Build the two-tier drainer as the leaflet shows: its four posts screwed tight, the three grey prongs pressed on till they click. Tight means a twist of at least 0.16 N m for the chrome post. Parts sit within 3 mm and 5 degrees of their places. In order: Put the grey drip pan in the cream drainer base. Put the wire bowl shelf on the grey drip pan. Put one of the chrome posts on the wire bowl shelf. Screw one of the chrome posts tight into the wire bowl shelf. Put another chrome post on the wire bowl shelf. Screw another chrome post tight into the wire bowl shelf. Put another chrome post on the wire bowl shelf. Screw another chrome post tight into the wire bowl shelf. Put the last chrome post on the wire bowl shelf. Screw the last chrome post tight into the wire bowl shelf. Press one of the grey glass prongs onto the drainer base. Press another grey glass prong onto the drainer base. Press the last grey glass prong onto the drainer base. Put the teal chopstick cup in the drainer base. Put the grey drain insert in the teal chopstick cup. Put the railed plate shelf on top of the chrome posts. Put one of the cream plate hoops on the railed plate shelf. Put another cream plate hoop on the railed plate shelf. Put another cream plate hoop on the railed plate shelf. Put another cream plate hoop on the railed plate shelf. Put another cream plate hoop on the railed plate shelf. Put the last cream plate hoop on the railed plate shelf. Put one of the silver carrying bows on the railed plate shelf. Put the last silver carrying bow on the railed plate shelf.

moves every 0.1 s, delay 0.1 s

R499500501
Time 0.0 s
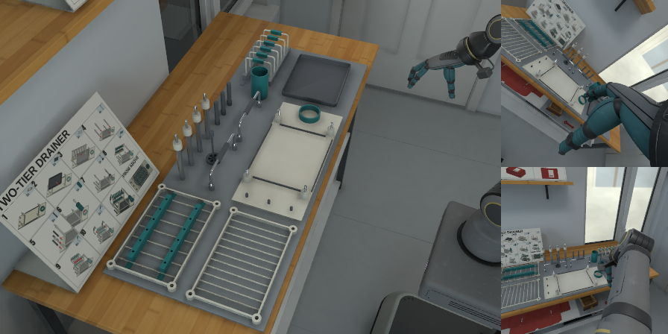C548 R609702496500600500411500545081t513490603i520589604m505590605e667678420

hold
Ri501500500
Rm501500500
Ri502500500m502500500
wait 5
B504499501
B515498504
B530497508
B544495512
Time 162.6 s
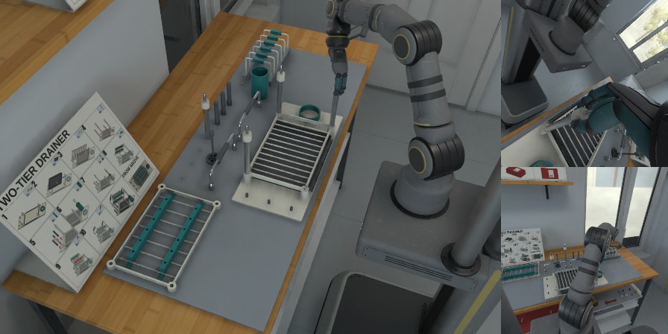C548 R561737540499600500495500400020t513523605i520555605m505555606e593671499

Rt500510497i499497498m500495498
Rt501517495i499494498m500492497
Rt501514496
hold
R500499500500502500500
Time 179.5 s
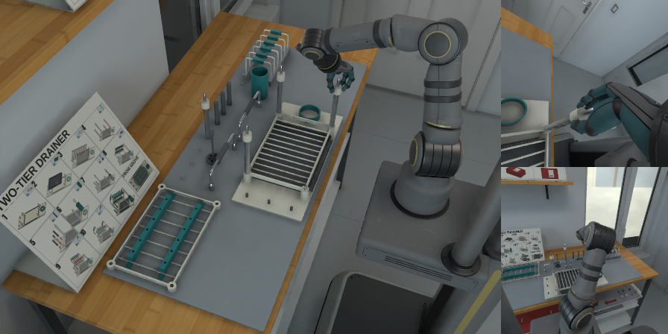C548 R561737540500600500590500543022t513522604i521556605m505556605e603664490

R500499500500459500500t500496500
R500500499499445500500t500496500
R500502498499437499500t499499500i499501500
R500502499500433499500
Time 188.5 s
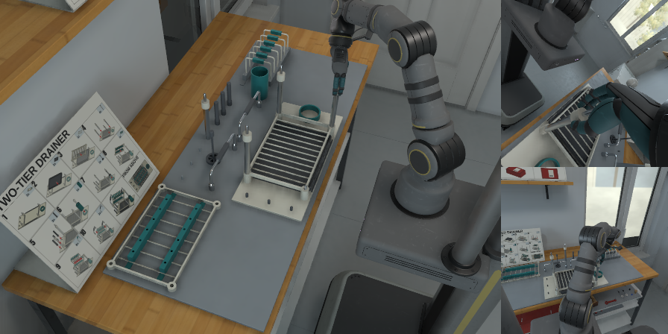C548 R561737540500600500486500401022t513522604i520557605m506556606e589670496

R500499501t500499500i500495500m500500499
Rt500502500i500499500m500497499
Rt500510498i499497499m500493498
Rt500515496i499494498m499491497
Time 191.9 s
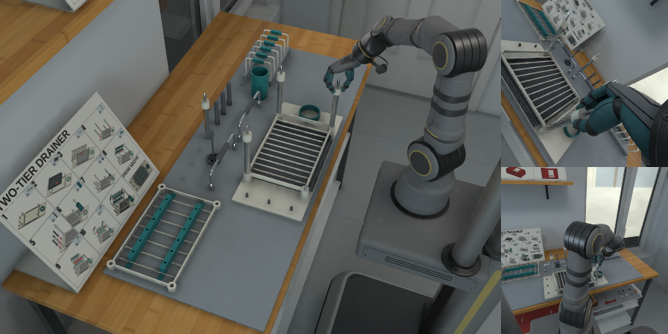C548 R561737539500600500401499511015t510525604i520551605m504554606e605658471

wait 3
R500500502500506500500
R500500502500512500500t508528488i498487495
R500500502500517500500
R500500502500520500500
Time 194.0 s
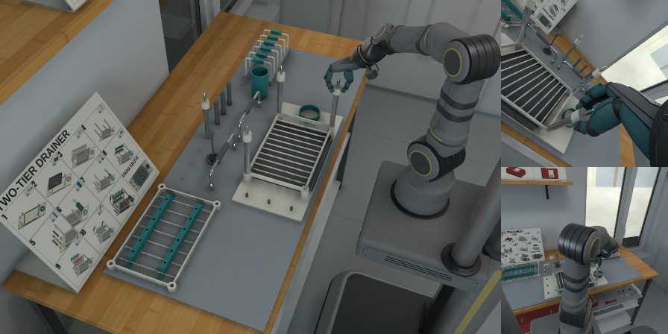C548 R561737539499600500410499543018t508523604i521552605m507556607e609657464

R500500501t501497500i500502500m500502500
Rt502493500i499508500m499507499
Rt503494500i499510499m499507498
Rt503496500i498508500m499503499
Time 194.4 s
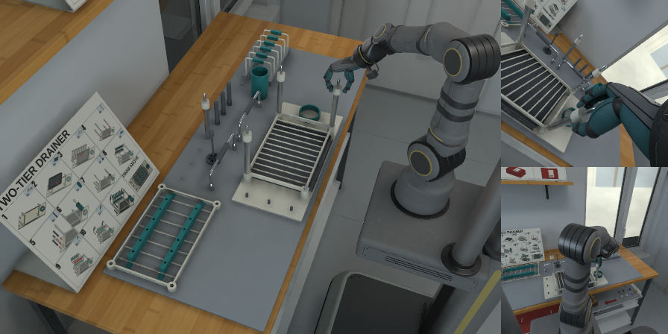C548 R561737539499600500410500543029t510519604i521558605m506562606e609657464

Ri499503500
hold
Rt501500500i500499500
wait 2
R499491501
R499481500
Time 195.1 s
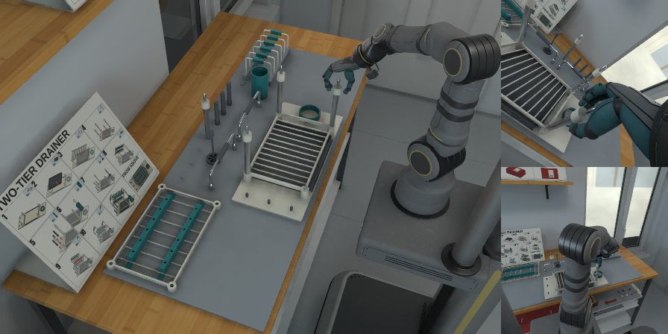C548 R561737539499600500409500542034t512516604i520563605m506563605e609657464

R500471500
R500466500
R500466501
R499471501
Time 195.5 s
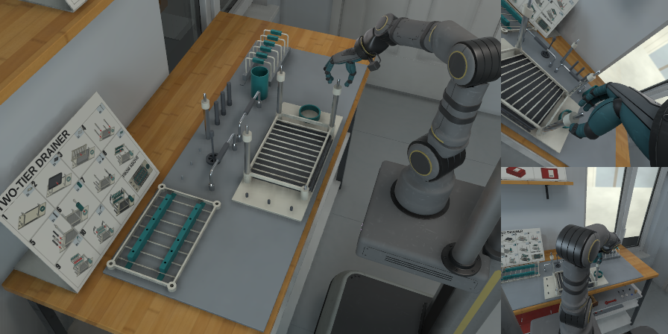C548 R561729539499600500409499542034t512516604i520563605m506563605e611657462

R499480501
hold
hold
hold
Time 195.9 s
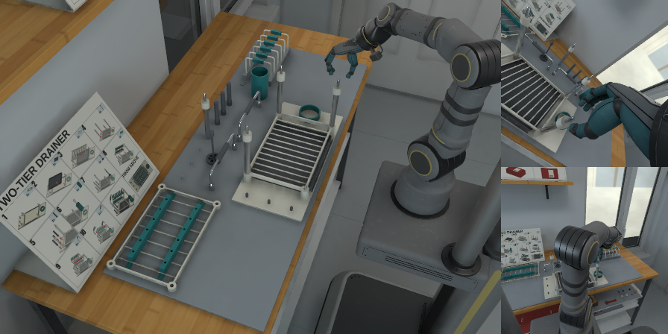C548 R561723539499600500409500542034t512516604i520563605m506563605e612657460

hold
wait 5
B500496500
B500486500
B500471500
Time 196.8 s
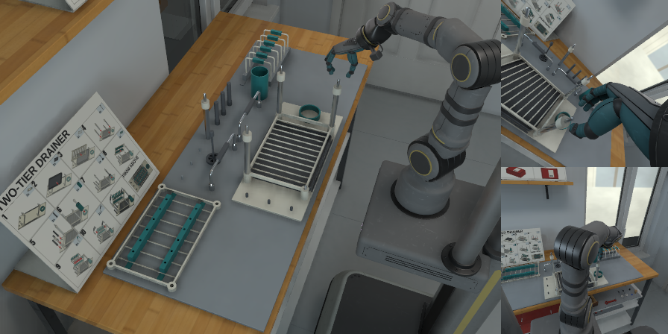C548 R561723540500600500409500542034t512516604i520563605m506563605e612657460

R500500504 B500457500
B500446500
B499440501
B499438501
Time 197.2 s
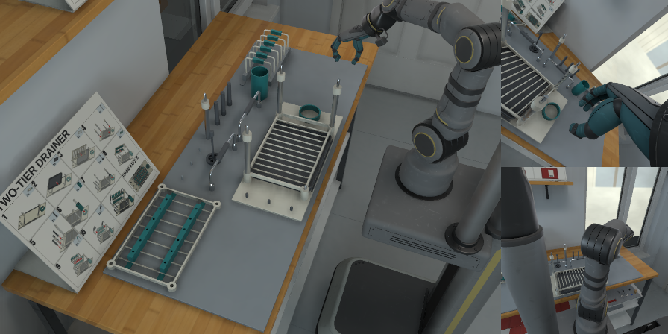C548 R567723554499600500409500543034t512516604i520563605m506563605e618657475

B500442500
B500451500
B500463500
B500478500
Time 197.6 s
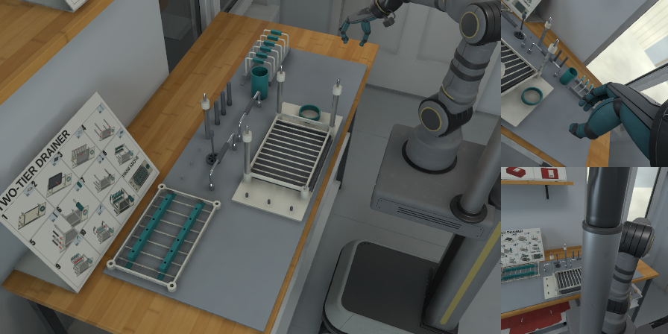C548 R576723579499600500409500542034t512516604i520563605m506563605e626657497

hold
hold
hold
hold
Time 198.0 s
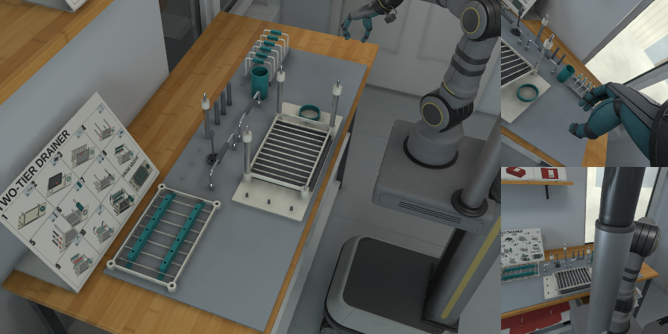C548 R577723581499600500409500542034t512516604i520563605m506563605e628657502

hold
hold
hold
R485500495t500499500i500501500
R470500489
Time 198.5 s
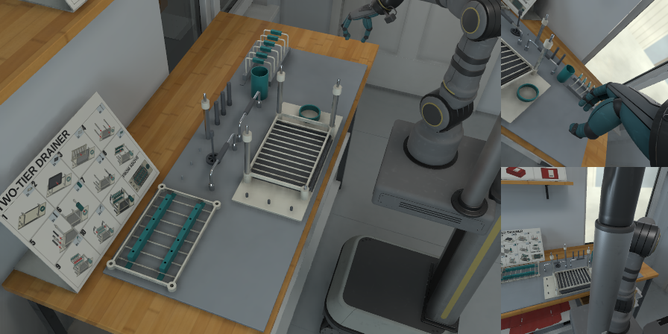C548 R577723581499600500409500542034t512516604i520563605m506563605e628657502

R451500482500499500500
R440500477
R433500475
R430500473500499500500
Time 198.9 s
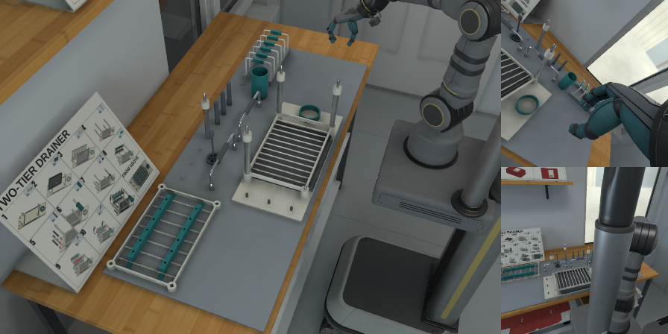C548 R564723576500600500409500542035t512516604i520564605m506563605e627657502

R429500472
R428500472500498501500
R428500472
R428500472500498501500
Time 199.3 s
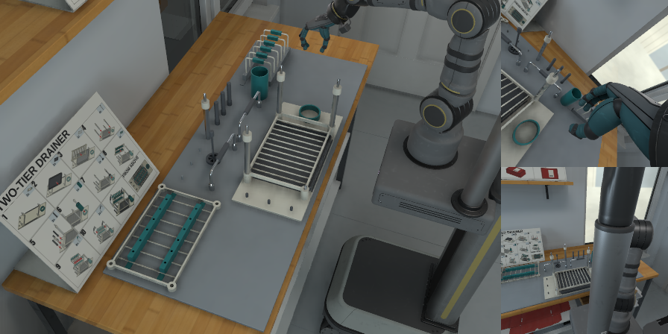C548 R543723568500600500409500541035t512516604i520564605m506563605e622657506

R428500472
R428500472
R428500472500499501500
R428500472
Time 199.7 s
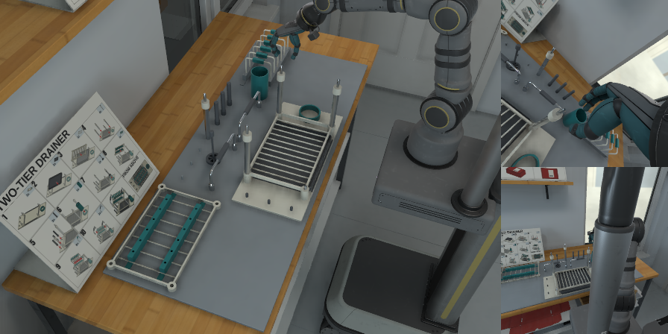C548 R521723559500600500408501539035t512516604i520564605m506563605e613659512

R428500472501498501500
R429500473
R429500473
R429501473500499500500
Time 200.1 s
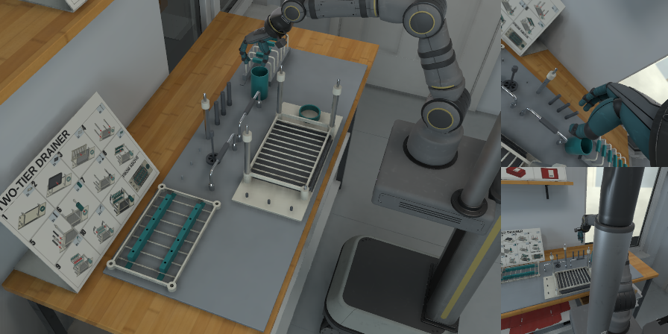C548 R500723551500600500407500538035t512516604i520564605m506563605e599663516

R429501473500499500500
R431501474
R440504477500499501500
R451508481
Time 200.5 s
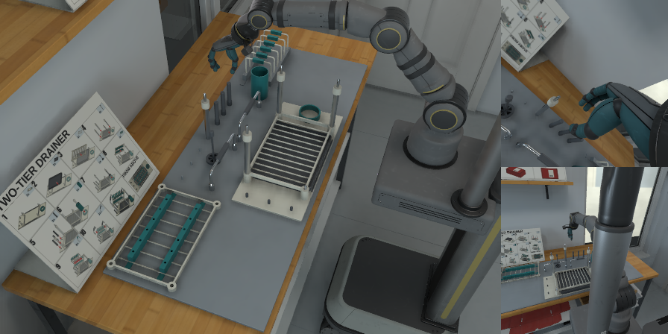C548 R478723543501600500407501537035t512516604i520564605m506563605e582675517

R465515487
R477521492
R487527496
R494531498
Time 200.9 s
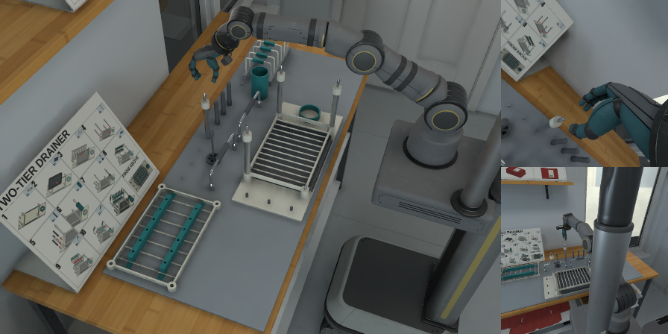C548 R467727538500600500407500537035t512516604i520564605m506563605e569690516

R498530499
R500526500
R500518501
hold
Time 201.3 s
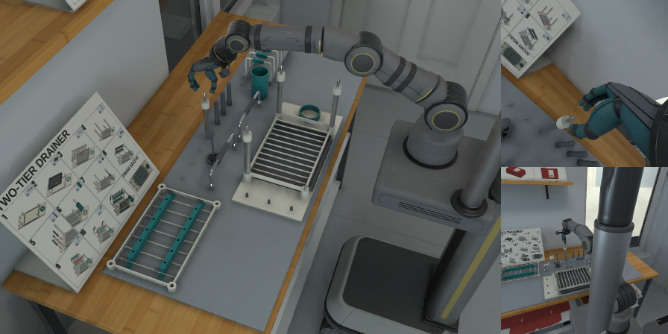C548 R466735538500600500407500537035t512516604i520564605m506563605e569691516

hold
hold
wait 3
R501499500
hold
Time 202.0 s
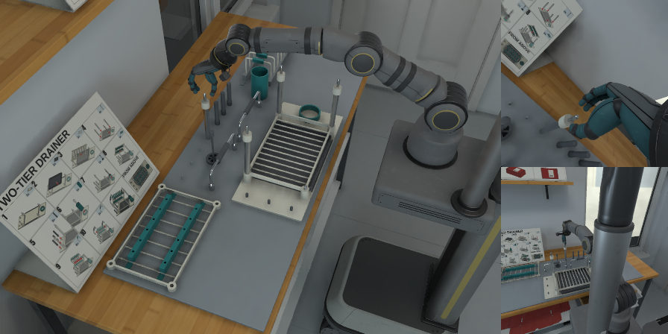C548 R466738538500600500407500537035t512516604i520564605m506563605e569691516

R502499500
hold
R501499501
hold
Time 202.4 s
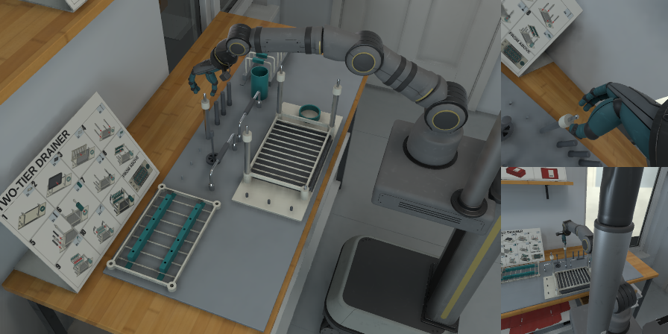C548 R466738538500600500407500537035t512516604i520564605m506563605e569690516

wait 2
R501508501500499500500
R501516501
R501523501
R500526501
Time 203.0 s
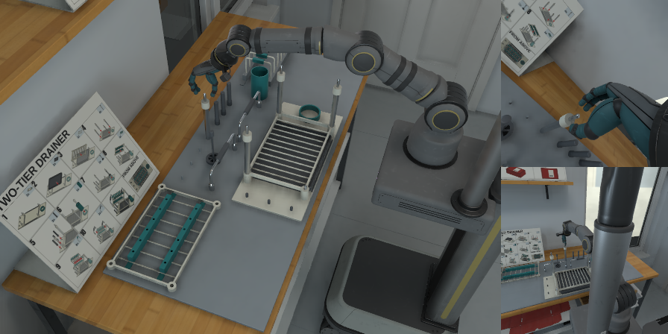C548 R466739538500600500407500536035t512516604i520564605m506563605e569691516

R500525501
R500522501
R501515501
hold
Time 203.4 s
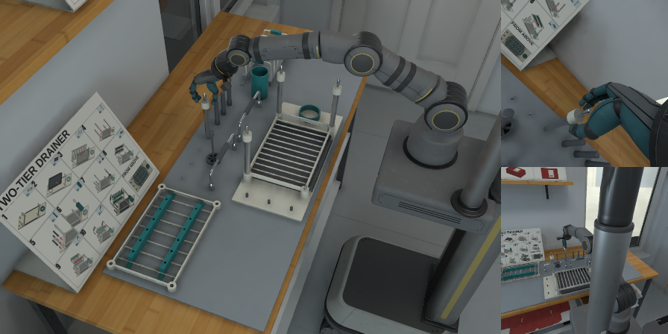C548 R466747538500600500407500536035t512516604i520564605m506563605e568692517

hold
Rt500502500i500498500m500497500
Rt500504500i500495500m500495500
Rm500495500
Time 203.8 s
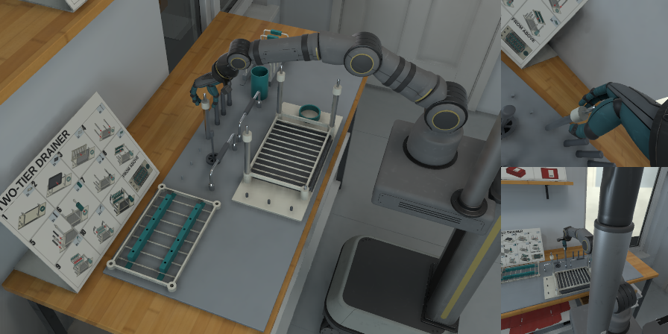C548 R466749538500600500407500536034t512516604i520563605m506562605e568692517

Rt500504500i500495500m500495500
Rt500503500i500496500m500495500
Rt500503500i500496500m500495500
Rt500503500i500495500m500495500
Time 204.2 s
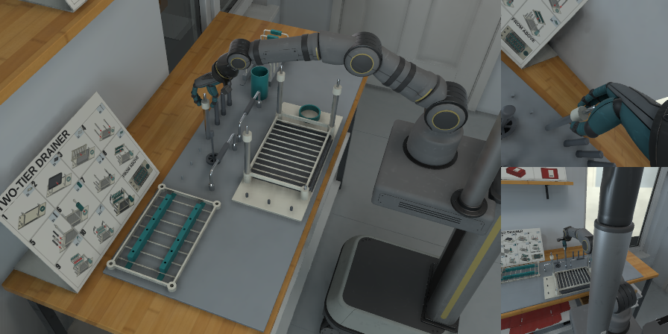C548 R466749538500600500407500536024t513520604i520557605m506556605e568692517

Rt500503500m500494500
Rt500499500i500495500m500500499
Rt501507498i500498499m500497498
Rt501515496i499496498m499494497
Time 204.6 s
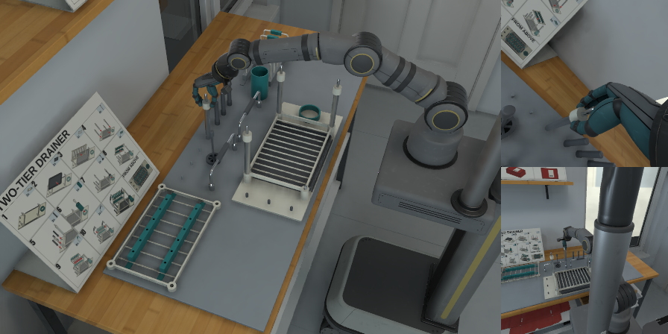C548 R466749538500600500407500536020t512520605i520553606m506552606e568692517

Rt502518495i499495498m499493497
Rt501513497m499494498
Ri499493498m500493498
hold
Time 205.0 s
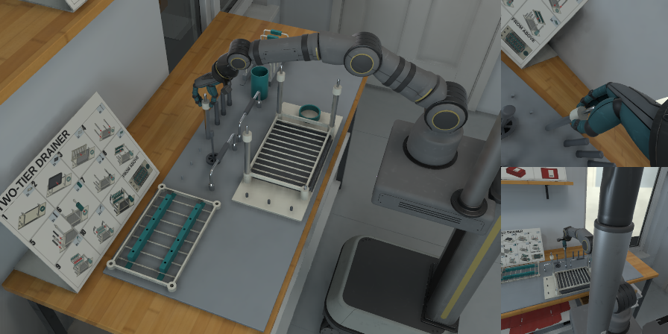C548 R466749538500600500407500536017t513523604i520554605m505552605e568692517

Rt501513496
Rt501514496
hold
Rm500493497
R500497500t501515496i499492498
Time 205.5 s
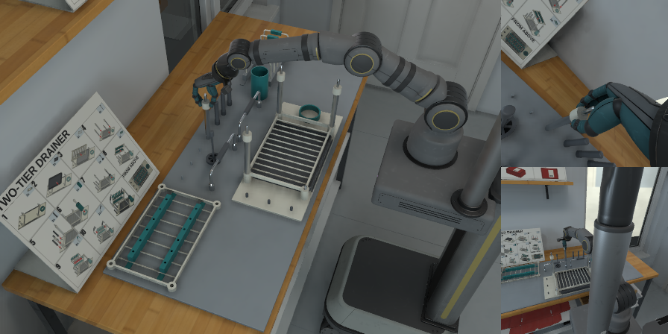C548 R466749538500600500407500536017t513523604i520553605m505552605e568692517

R500484500m499492497
R500468500t501516495
R501450500i498492497
R504439498
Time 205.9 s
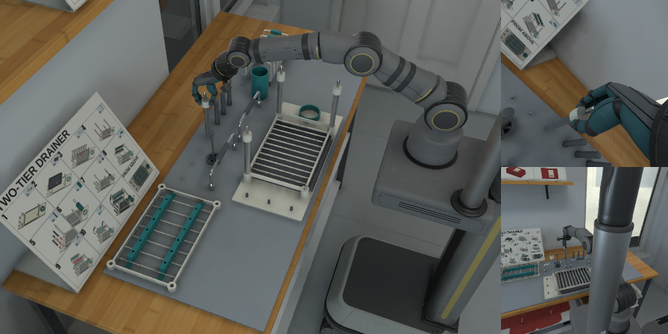C548 R466746538500600500407500536017t513523604i521553605m505551605e569691517

R510440492t501518495i498491497m500491496
R518448485500500499500
R530462474
R541477466
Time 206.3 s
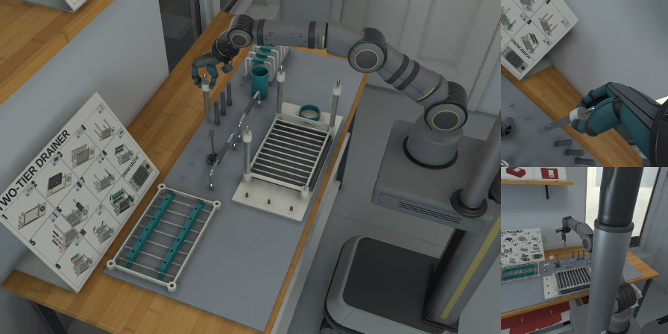C548 R468731537500600500407500536017t513523604i520553605m505551605e571687515

R550488459
R556496454
R558499452
R559501451
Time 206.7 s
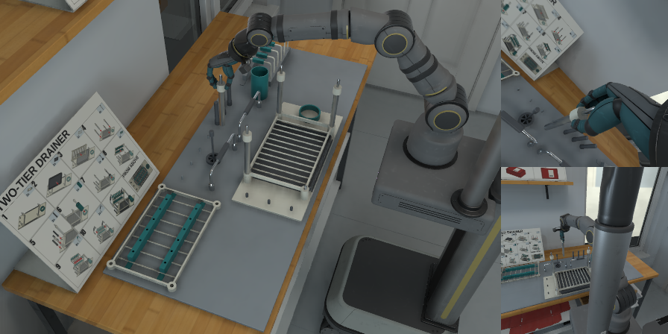C548 R481723525500600500407500536017t513523604i520553605m505551605e584671509

R559502451
R559502451500500499500
R559502451
R558501451
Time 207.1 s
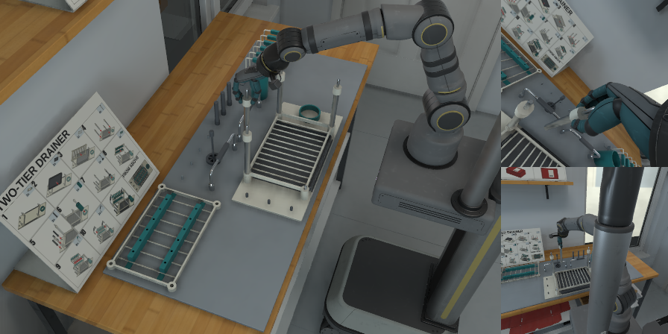C548 R499724510500600500407500536017t513523604i520553605m505551605e601661504

R558501451
R558501450
R557502451
R555502453
